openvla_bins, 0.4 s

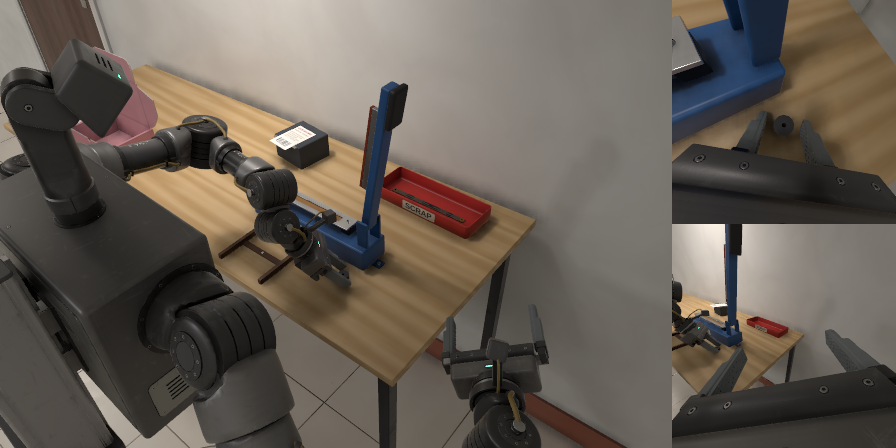R 232 144 830, 17 -58 80, 92 -21 -35, 110. L 15 112 1255, 65 52 56, 16 62 -77, 46. Base. Camera 1683, -6 -77 -64

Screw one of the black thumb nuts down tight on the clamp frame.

128 128 128 128 128 128 255 128 128 128 128 128 128 3 128 128 128
